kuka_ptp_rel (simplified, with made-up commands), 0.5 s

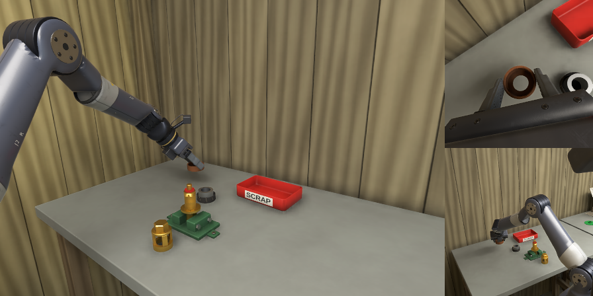R joints -3 48 68 -43 38 -114, 720 -59 83, 53 -39 -75, -58 -82 1, 57. Torso joints 446. Base. Camera -58 -477 374, 89 37 -27, 37 -93 -3

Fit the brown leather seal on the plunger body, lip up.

PTP_REL {A1 1.81, A2 -11.04, A3 9.74, A4 0.16, A5 2.45, A6 1.17}
GRIP(50.3)
